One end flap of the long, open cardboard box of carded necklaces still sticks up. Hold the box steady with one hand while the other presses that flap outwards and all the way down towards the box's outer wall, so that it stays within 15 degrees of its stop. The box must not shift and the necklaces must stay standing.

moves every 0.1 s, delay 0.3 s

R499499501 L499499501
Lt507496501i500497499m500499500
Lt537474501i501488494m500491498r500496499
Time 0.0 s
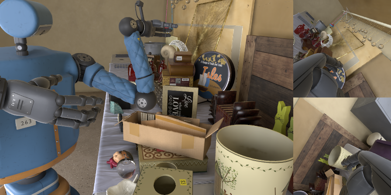C518 R464535373542512590581540457096t517487622i529606624m506607625r482607621e365572332 L528505520599506512512492401096t517513622i529394624m506393625r482393621e500576483

Lt558444488i503473483m500475493r499487495
Lt551419468i504468476m500467487r497473485
Lt511412454i503476481m500470484r497470480
Lt483435462m500479484
Lt480469482i501495495m500491491r499491492
Li500500499m500498497
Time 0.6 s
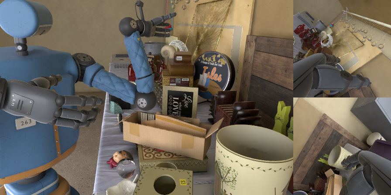C518 R464535373542512590581540457096t517487622i529606624m506607625r482607621e365572332 L528505520599506511512492401065t582447603i532367607m506364615r480373612e500576483

Li498518510m500511508r500505504
Lt502502502i496541512m500534515r502523513
Lt504504503i495550503m500554509r504546512
Li497538494m500550498r505549503
Lt502503502m500530492r503536494
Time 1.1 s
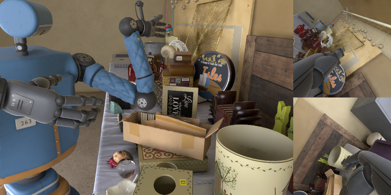C518 R464535373542512590581540457096t517487622i529606624m506607625r482607621e365572332 L528505520599506511512492401019t563400576i532372608m506357609r479362603e500576483

Lm500511495
Li500502499
Lr500503498
R500498503499499499500t500506502i499494501m500494500r501494500 L504496498e498500493
R501498507497498498500t500511502i499489501m500488500r501488500 L512491493501500501500e495497484
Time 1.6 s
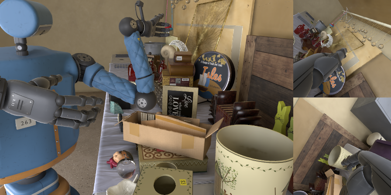C518 R464535373542512590581540457096t517487622i529606624m506607625r482607621e365572332 L528505520599506511512492401000t567405579i527418605m506415611r484419607e500576483

R502499511495497498500t500512501i499489501m500488500r501488500 L522486487502501502500e496493483
R502498515493496497500t500512500i499488500m500488500r501489500 L530482482502501502500
R504499519492495496500t500510500i499488500m500488500r501488500 L536482478503501501500
R505500520491494495500t500511500i499489500m500488500r501488500 L540482475504501501500
R504500521490494495500t500513500i499489500m500488500r501488500 L542484473505501501500
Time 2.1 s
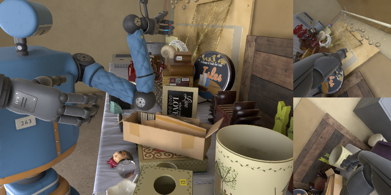C518 R465535376539516591584535458079t517499624i528594625m506595625r483595621e368571332 L536501515599508511511494401000t567405579i527419605m506415611r484421606e499572477

R504500521490494495500t500511500i499488500m500488500r501488500 L543486472505501500500
R504501520491494495500t500510500i499490500m500490500r501493500 L543489471506502500500
R504501521491494496500t500507500m500495500r500495500 L543492470506503499500e503490502
R504501521490494495500t500502500m500497500r500497500 L543494471507503498500
R504502521490494495500t500499500m500499500 L544496472508503497500
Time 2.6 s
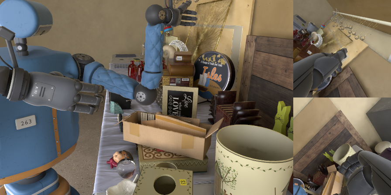C518 R468537387531529591591520463043t517516624i526575625m506576625r485576621e375571334 L560492500599509510510503401000t567405579i527419605m506415611r484421606e500565475

R504502520491494495500t500504499i500497499m500497499 L544498470509504496500
R503502520491494495500t500502500i500500499m500499500 L543500469510505495500
R503503520491494496500i500501500 L542503471511507493500
R504503520490494496500 L540506472512508491500
R504504521490494495500 L537509475513509490500
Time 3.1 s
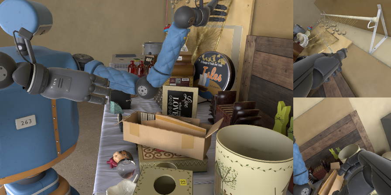C518 R470539398524542588596505471032t517521624i526570624m506571624r485572621e383569336 L585491483600504506505518402000t567405579i527419605m506415611r484421606e502559476

R504504520491494495500 L532510477514511490500
R503504520491494495500 L527512482514512491500
R503504520490494495500 L522514485513512491500
R503504520491494495500 L518515488513512492500
R503505520491494495500 L515515491514512494500
